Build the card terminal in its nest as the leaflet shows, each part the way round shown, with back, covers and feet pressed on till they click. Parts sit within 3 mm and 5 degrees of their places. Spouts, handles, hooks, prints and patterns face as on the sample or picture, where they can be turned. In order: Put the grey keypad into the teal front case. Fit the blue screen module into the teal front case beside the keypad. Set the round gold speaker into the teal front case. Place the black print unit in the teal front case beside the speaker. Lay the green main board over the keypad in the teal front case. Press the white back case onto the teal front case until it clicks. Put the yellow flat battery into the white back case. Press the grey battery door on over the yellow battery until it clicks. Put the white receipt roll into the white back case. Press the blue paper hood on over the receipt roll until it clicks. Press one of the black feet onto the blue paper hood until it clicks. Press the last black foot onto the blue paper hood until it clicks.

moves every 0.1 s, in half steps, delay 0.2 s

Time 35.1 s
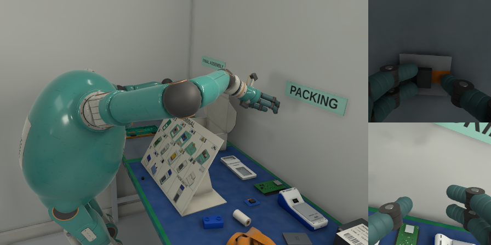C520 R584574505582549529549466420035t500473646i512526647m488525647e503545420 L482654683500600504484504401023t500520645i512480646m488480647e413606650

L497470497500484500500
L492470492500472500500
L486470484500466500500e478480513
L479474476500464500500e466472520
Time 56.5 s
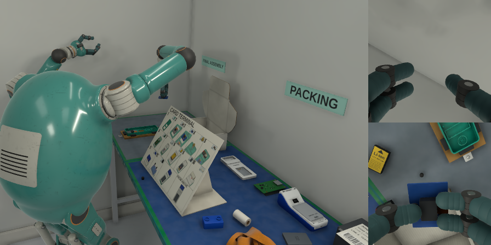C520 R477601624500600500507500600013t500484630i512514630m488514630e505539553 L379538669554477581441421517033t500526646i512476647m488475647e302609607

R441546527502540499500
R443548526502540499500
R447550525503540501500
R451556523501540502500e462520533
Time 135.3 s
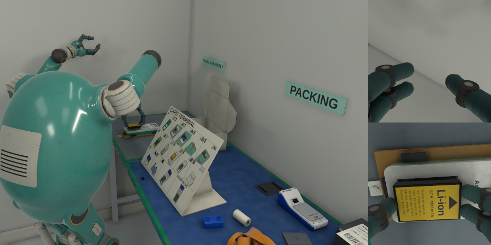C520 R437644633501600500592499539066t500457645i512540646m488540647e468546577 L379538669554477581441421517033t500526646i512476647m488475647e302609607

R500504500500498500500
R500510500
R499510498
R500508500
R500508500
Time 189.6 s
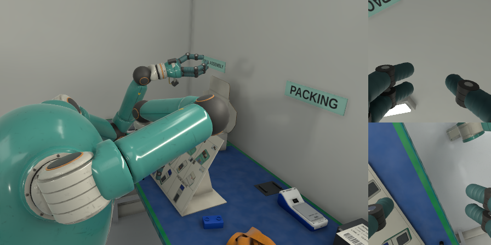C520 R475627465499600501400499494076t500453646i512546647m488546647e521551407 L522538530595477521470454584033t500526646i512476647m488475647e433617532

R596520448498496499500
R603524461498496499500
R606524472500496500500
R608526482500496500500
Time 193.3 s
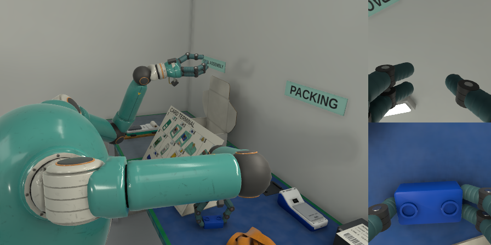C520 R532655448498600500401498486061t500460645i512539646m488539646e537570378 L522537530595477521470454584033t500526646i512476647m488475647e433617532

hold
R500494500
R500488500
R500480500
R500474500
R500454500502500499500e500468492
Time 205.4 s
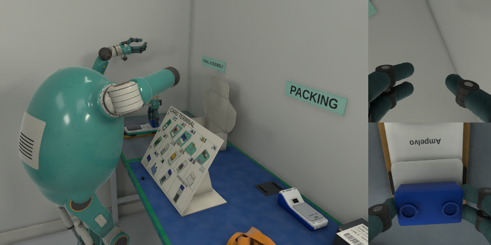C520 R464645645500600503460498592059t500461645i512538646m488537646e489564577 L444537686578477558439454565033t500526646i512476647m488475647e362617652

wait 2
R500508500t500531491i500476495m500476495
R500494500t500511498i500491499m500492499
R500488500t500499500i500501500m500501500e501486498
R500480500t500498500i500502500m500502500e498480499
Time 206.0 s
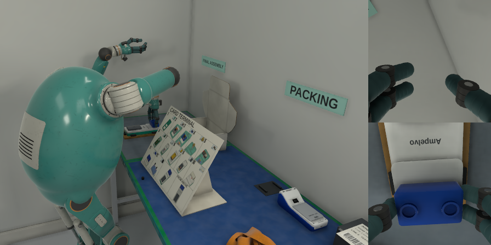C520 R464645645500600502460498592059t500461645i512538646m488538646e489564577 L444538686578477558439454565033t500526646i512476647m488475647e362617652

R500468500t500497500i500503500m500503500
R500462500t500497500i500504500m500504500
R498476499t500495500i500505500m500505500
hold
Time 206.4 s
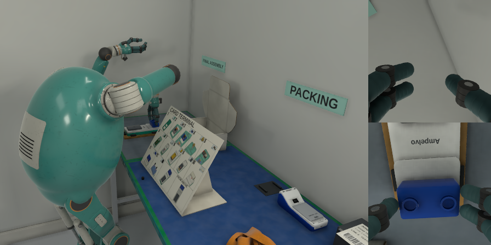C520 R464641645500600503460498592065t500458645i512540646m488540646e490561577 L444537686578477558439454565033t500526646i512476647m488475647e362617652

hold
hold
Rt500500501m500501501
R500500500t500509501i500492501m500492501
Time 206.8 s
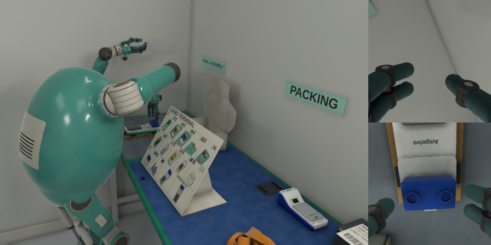C520 R464638645500600502460498592073t500454645i512544646m488544646e490559576 L444537686578477558439454565033t500526646i512476647m488475647e362617652

R500498500t500513500i500487500m500487500
R506488492500504500500t500512500i500488500m500488500
R519474476500514500500t500512500i500488500m500488500
R535472456499522502500t500512500i500488500m500488500
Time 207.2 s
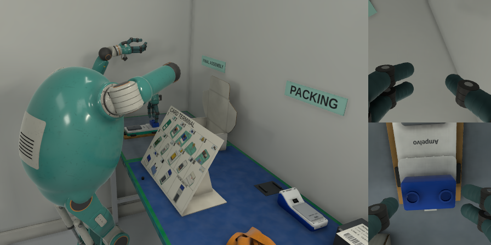C520 R464637645500600502460498592061t500461646i512539647m488539647e490559576 L444537686578477558439454565033t500526646i512476647m488475647e362617652

R549488434499528502500t500512500i500488500m500488500e561462452
R560508420497532500500t500504499i500498499m500498499e566468442
R563518417497534500500t500514495i500489497m500489497e566478440
R558528423497534500500t500504500i500495500m500495500e557490443
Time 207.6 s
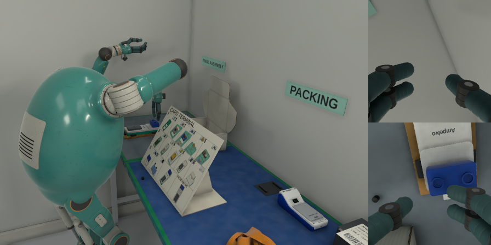C520 R471633636500600502474498597032t500475646i512524647m488524647e499552569 L444537686578477558439454565033t500526646i512476647m488475647e362617652

R550540433497532500500i500497501m500497501e546504455
R537546450499528502500t500499502i500500501m500500501e530508468
R521552471499522502500t500514494i500489496m500489496
R510542487498514499500t500504499i500496499m500496499
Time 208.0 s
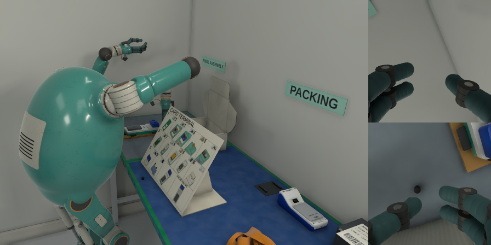C520 R483639620500600501499499600019t500482644i512518646m488518646e512549557 L444537686578477558439454565033t500526646i512476647m488475647e362617652

R502522497498506499500t500496502i500501501m500501501
R500506500
hold
hold
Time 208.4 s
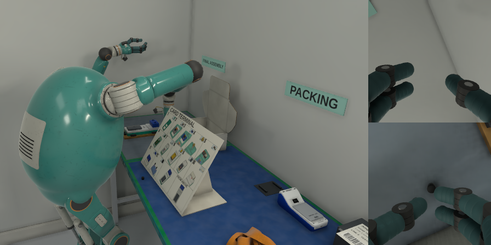C520 R486647616500600500510500599010t500487644i512514645m488514645e514553556 L444538686578477558439454565033t500526646i512476647m488475647e362617652

R499516502
R499530502i500501500
R500536500
R500534500
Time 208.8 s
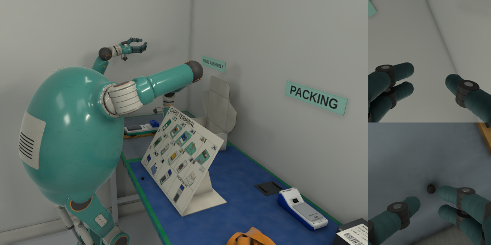C520 R486648616500600500510500599018t500481646i512517646m488517646e513554556 L444537686578477558439454565033t500526646i512476647m488475647e362617652

R497528500
R497520500
R500510500
hold
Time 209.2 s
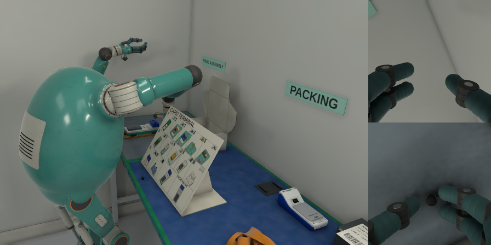C520 R486655616500600500510500599018t500481646i512517646m488517646e513558558 L444537686578477558439454565033t500526646i512476647m488475647e362617652

hold
hold
R503502500t500504500i500496500m500496500
R503498500t500505500
R502496501t500505500i500496500m500495500
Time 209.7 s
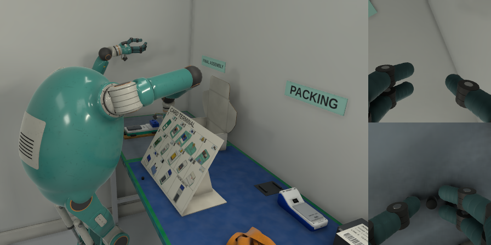C520 R486656616500600500510500599018t500482645i512518646m488517646e513559558 L444537686578477558439454565033t500526646i512476647m488475647e362617652

Rt500505500i500495500m500495500
R500498500t500505500m500495500
Rt500505500i500495500m500495500
Rt500505500i500495500m500495500
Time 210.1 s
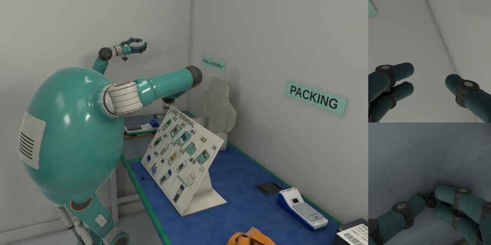C520 R486656616500600500510500599008t500487646i512513646m488512647e513559558 L444537686578477558439454565033t500526646i512476647m488475647e362617652

Rt500500499i500495500m500494500
Rt500502499i500499499m500498499
Rt500503499
hold
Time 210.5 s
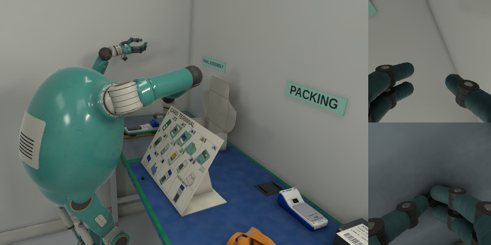C520 R486655616500600500510500599001t500490646i512509647m488508647e513558558 L444537686578477558439454565033t500526646i512476647m488475647e362617652

hold
R500494500
R500488500
R500482500
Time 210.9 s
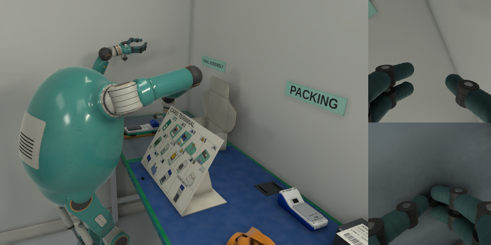C520 R486655616500600500510500599002t500490646i512510646m488509647e513558558 L444537686578477558439454565033t500526646i512476647m488475647e362617652

R500474500e500480497
R498454503500504500500e498468493
R494436508500508500500e496460492
R485422522500512500500e486458502
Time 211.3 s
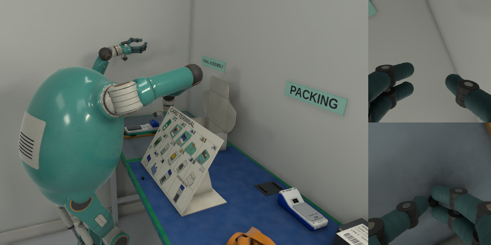C520 R486651616500600500510500599002t500490646i512510646m488509647e514556557 L444537686578477558439454565033t500526646i512476647m488475647e362617652

R473424537499514502500e474466517
R459436562500514500500e455478538
R446460575500514500500e441498555
R440482583500514500500e431516565
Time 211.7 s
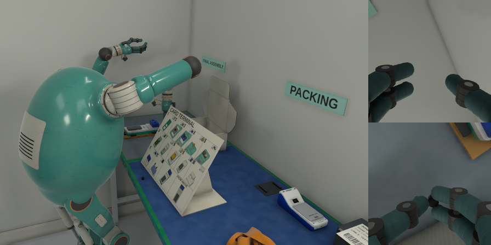C520 R483636620500600500518500598002t500490646i512510646m488509647e511547558 L444537686578477558439454565033t500526646i512476647m488475647e362617652

R440492585500514500500e425528566
R444504578500512500500e422534560
R450512570501512498500
R463522553501510498500
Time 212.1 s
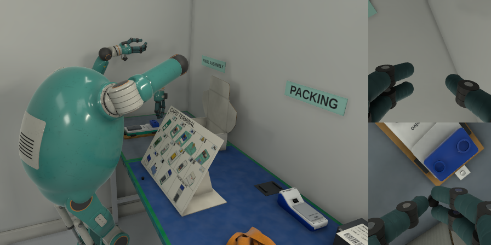C520 R471630637500600499528501596002t500490646i512510646m488509647e496550571 L444538686578477558439454565033t500526646i512476647m488475647e362617652

R478532531502508501500
R492522514
hold
R500502500501500498500
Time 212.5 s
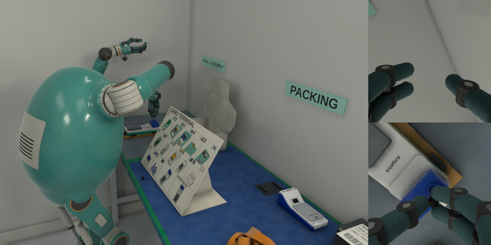C520 R462635649499600499536501593002t500490646i512510646m488509647e483558579 L444538686578477558439454565033t500526646i512476647m488475647e362617652

hold
hold
R503506500
R501512498
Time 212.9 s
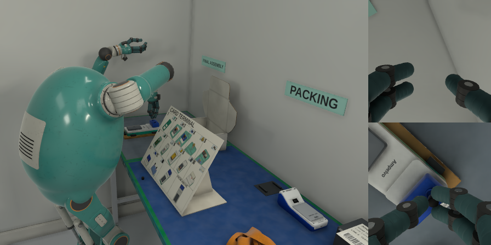C520 R462636649500600500536500593002t500490646i512510646m488509647e482559580 L444537686578477558439454565033t500526646i512476647m488475647e362617652

R501514498
R500510500
R500508500
R500506500
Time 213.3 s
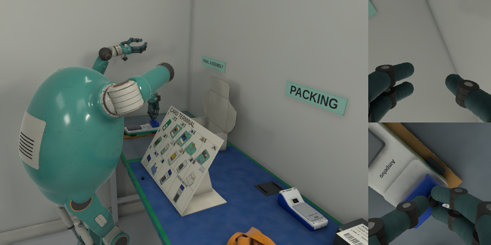C520 R462638649500600500536500593002t500490646i512510646m488509647e483560580 L444537686578477558439454565033t500526646i512476647m488475647e362617652

R500504500
hold
hold
Rt500501499m500499500
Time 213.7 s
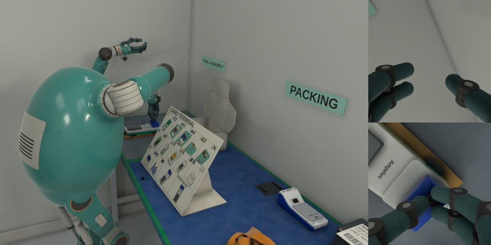C520 R462639649500600500536500593001t500491646i512510646m488508647e483561580 L444537686578477558439454565033t500526646i512476647m488475647e362617652

R500502500t500501500i500500501m500500501
Rt500498500i500502500m500502500
Rt500497500i500503500m500503500
Rt500496500i500505500m500505500
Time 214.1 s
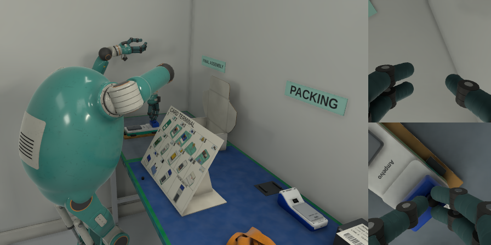C520 R462639649500600500536500593002t500490646i512510646m488508647e483561580 L444537686578477558439454565033t500526646i512476647m488475647e362617652

Rt500495500i500506500m500506500
Ri500504500
Ri500501500m500502500
hold
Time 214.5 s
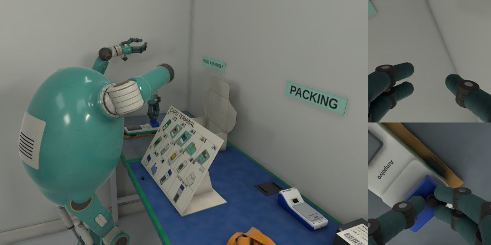C520 R462639649500600500536500593010t500486646i512514646m488512647e483561580 L444538686578477558439454565033t500526646i512476647m488475647e362617652

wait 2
R500498500
R500492500
R500482500
R503480510504500498500
R509486525511500496500
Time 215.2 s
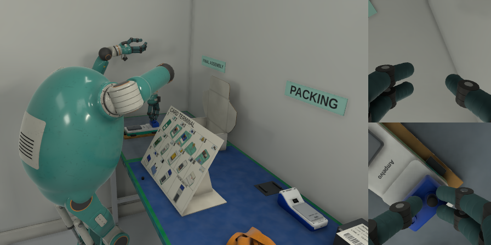C520 R462639649500600500536500593014t500484646i512515646m488515647e483561580 L444537686578477558439454565033t500526646i512476647m488475647e362617652

R509494527511500496500
R504498514507500498500
hold
hold
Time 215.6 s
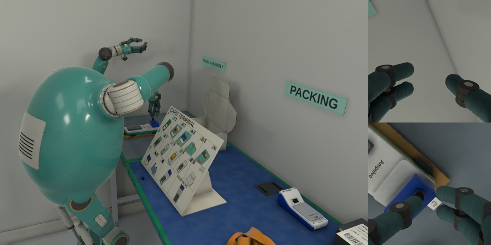C520 R463636653502600505536494593014t500484646i512515646m488515647e482559580 L444537686578477558439454565033t500526646i512476647m488475647e362617652

R503504500
R502508501
R500512500
R500512500
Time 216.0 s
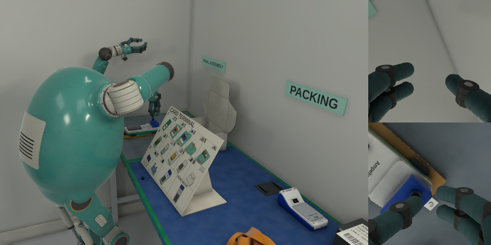C520 R464636653502600507536493593014t500484646i512515646m488515647e482559580 L444537686578477558439454565033t500526646i512476647m488475647e362617652

R500514500
R500514500
R500516500t500499500
hold
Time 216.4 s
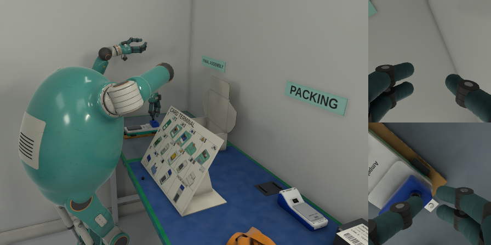C520 R464637653502600507536493593013t500485645i512515646m488515647e482560580 L444537686578477558439454565033t500526646i512476647m488475647e362617652

hold
hold
R500508503t500498502e496496502
R500502503
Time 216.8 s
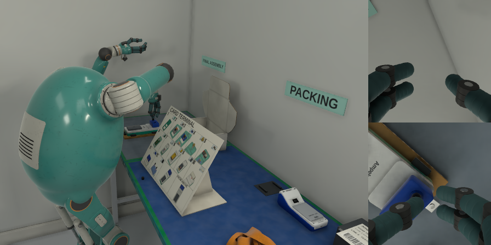C520 R464637653502600506536493593012t500485644i512515646m488515647e482561580 L444538686578477558439454565033t500526646i512476647m488475647e362617651

R500494503t500498502
R500484500t500498502
R500466500t500499501
R500456500t500501499
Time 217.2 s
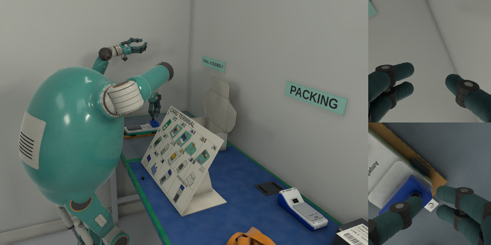C520 R464636653502600506536493593014t500484646i512515646m488515647e482559580 L444538686578477558439454565033t500526646i512476647m488475647e362617652

R500470500
hold
hold
hold
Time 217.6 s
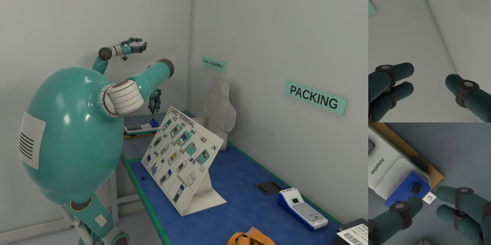C520 R464630653502600507536493593013t500484645i512515646m488515647e482555579 L444537686578477558439454565033t500526646i512476647m488475647e362617652

B499499500
B495496499
B488489498
B479481496
B471474494
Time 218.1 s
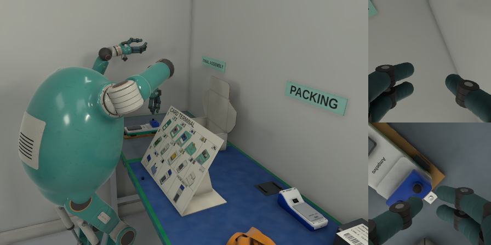C520 R464630652502600507536493593013t500484645i512515646m488515647e482555578 L444538685578477558439455565033t500526646i512476647m488475647e362617651

B466470493
B464469494
B465469494
B468471494
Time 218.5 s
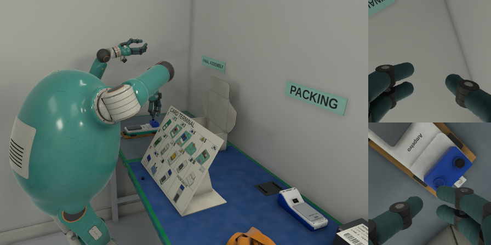C520 R466630633502600507538493592013t500484645i512515646m488515647e483555562 L447537666579477556440454566033t500526646i512476647m488475647e364617636

B473476495
B480483496
B489491498
hold
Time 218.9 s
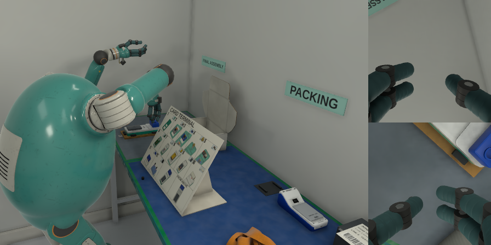C520 R467630614502600507539493592013t500484645i512515646m488515647e483555541 L449537647580477555441454567033t500526646i512476647m488475647e365617618

hold
hold
hold
hold
